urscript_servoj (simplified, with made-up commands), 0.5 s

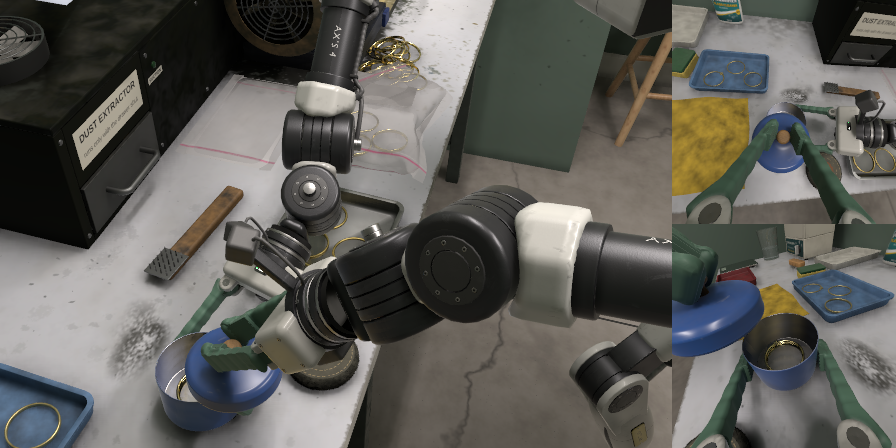R joints -51 144 42 93 16 -23 -77, 791 -194 32, 77 44 -46, 50 -87 0, 94. L joints 137 1 -112 67 -31 6 111, 774 -139 155, 39 -57 -72, -82 -57 0, 19. Torso joints 305. Camera 895 317 751, -34 -64 -68, -89 46 1
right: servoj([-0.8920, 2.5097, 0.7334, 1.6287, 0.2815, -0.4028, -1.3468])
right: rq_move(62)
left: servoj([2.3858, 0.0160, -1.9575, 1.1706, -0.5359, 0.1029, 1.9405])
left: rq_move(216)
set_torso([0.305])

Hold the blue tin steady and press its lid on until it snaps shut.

right: servoj([-0.9669, 2.5445, 0.8224, 1.6637, 0.2642, -0.4911, -1.3972])
right: rq_move(82)
left: servoj([2.3206, -0.0230, -1.9834, 1.0928, -0.4956, 0.0995, 1.9064])
left: rq_move(252)
